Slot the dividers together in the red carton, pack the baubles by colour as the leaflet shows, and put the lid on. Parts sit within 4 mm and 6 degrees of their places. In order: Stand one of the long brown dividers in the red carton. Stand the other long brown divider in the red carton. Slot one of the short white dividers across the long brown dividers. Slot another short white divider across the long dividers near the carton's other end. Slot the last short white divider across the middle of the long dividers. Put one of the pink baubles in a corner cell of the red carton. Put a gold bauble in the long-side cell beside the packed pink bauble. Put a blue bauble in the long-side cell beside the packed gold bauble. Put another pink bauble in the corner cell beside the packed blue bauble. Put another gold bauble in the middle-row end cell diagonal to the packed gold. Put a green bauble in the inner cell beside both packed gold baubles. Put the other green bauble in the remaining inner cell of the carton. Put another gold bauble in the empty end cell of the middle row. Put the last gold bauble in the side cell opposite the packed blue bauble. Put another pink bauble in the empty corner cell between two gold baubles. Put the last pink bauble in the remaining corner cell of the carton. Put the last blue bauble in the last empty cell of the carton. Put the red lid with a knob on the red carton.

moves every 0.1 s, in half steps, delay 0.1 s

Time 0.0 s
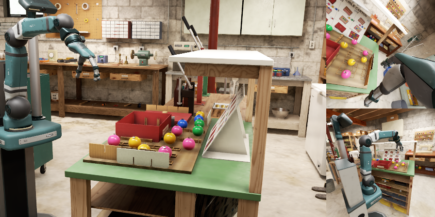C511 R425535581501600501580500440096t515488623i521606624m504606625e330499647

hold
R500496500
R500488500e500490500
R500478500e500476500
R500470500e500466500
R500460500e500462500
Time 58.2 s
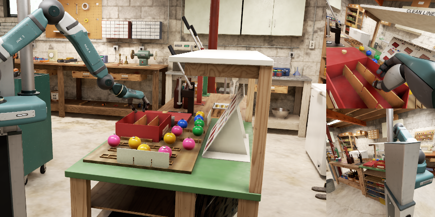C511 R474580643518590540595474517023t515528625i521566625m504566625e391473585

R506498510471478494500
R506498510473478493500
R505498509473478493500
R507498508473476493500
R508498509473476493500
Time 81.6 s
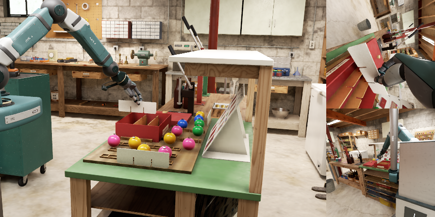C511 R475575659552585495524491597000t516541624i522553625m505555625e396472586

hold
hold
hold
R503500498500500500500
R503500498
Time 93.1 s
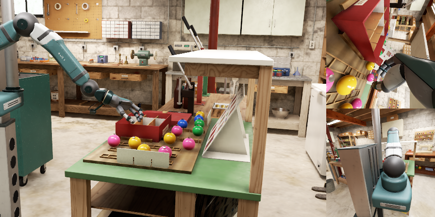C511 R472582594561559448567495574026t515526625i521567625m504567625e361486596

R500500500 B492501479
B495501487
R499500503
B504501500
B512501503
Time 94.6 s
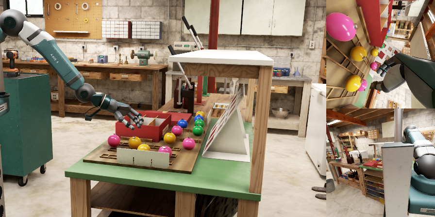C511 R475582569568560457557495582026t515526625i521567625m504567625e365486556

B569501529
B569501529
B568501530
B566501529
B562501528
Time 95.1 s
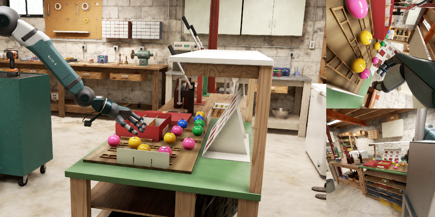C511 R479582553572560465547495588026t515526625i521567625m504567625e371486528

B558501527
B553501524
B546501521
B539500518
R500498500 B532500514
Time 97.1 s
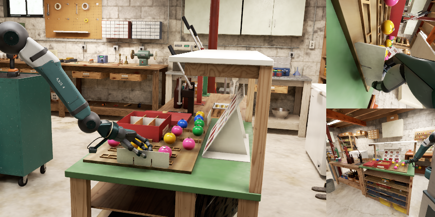C511 R486600540578557473536495593026t515526625i521567625m504567625e387500505

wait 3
Rt500506500i500495500m500495500
hold
Ri500495500
Rt500505500i500494500m500495500
Rt500505500i500495500m500495500
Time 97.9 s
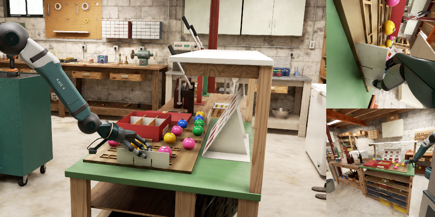C511 R486600540578557473536495593016t515532625i521562626m504563625e386500505

Rt500505500i500494500m500495500
Rt500505500i500494500m500495500
Rt500505500i500494500m500495500
Rt500505500i500494500m500495500
Rt500503499i500497499m500499500
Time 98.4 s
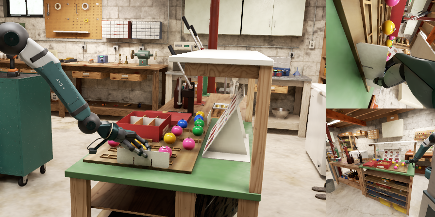C511 R486600540578557473536495593002t515538625i521554626m504555626e386500505

Rt500508496i499495497m501498498
Rt501514494i499491495m501497497
R499490498t502517493m501496497
R499474498t502515495i499491496m500495498
R504450502
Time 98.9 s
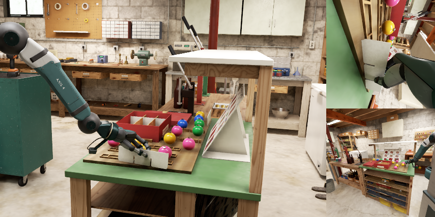C511 R486598540578557473536495593000t515540623i521553625m504555625e386498505

R514428508i499490496
R535418516
R558426528
R578446537
R588468543
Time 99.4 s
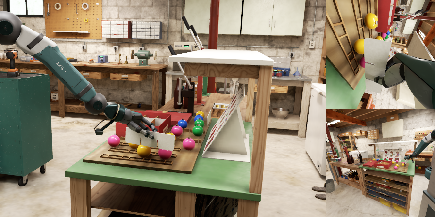C511 R499579546577557474535495593000t515541624i521553625m504555625e384495504

R579482539
R558492531
R534496522
R513500511
hold
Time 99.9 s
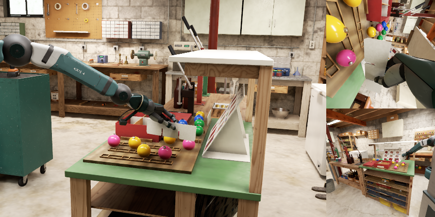C511 R513577553577558474535495593000t515541624i521553625m504555625e389510507

hold
hold
hold
B496500500
B484500500
B469500500
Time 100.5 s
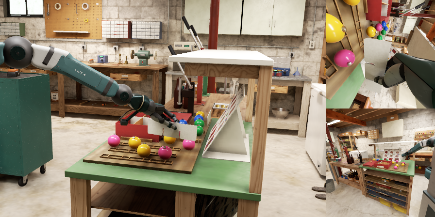C511 R512577554578558474535495593000t515541624i521553625m504555625e388510509

B456500500
B450500501
B451500501
R501498497500500500500 B459500500
B472500500
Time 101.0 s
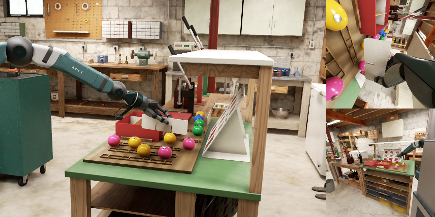C511 R504577577578557474535495594000t515541624i521553625m504555625e380510532

B487500501
B492500511
B487500528
R496500509 B478499544
B472499554
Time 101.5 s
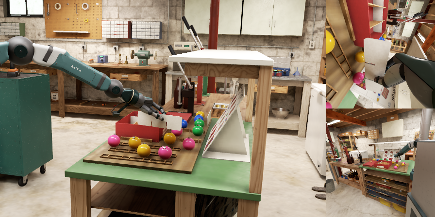C511 R497577596579558479530495595000t515541624i521553625m504555625e375510547

R498500501 B473499552
B479499542
R501500495500500500500 B487499524
hold
R501498495
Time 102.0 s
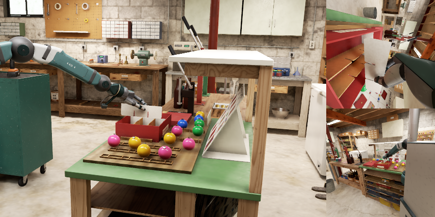C511 R478577636581557490515495599000t515541624i521553625m504555625e367510565

hold
hold
hold
hold
hold
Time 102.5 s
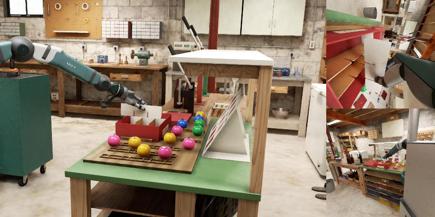C511 R479577635581557490516495599000t515541624i521553625m504555625e367510565

hold
hold
R500506493503502498500
R502514487505502497500
R501516490505502497500
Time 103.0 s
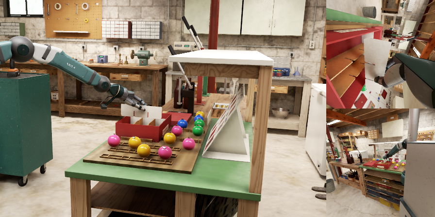C511 R479578633582557490517493598000t515541624i521553625m504555625e368510564

R500516493503502498500
R501510495
hold
Rt502512495i499489495
hold
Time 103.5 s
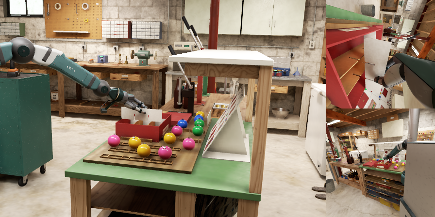C511 R479580632582556490517491598000t515541624i521553625m504555625e368511564

hold
R500506500
R500514500502500499500
R500518500
R500516500
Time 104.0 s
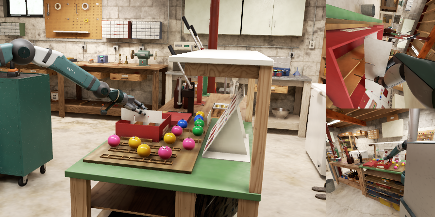C511 R480583632582556491517491598000t516540624i521552625m504554625e368512564

R499510498
hold
hold
hold
R498512501
R498526501
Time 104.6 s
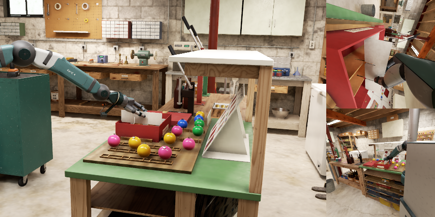C511 R479585632583556491517490598000t516540624i521552625m504554625e369514565

R500532500
R500534500
R498534501
R500532500
R499528498
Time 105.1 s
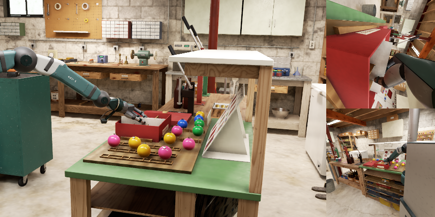C511 R479594632582556491517491598000t516540624i521552625m504554625e370521565

R499520498
R498510501
R500502500
hold
hold
